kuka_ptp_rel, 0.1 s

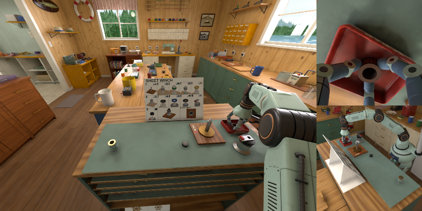R joints 30 38 55 6 77 -121, 537 -304 33, 1 0 -100, -1 100 0, 31, tips 0 -23 146, 20 12 146, -21 12 146. Torso joints 155. Base. Head -2 34. Camera 70 207 523, 82 -3 -57, -4 -100 0

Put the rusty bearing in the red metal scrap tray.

GRIP(32.6)
SET_thumb({thumb_x 0.0, thumb_y -1.1, thumb_z 0.1})
SET_index({index_x 3.1, index_y 1.1, index_z 0.0})
SET_middle({middle_x -3.2, middle_y 1.1, middle_z 0.1})
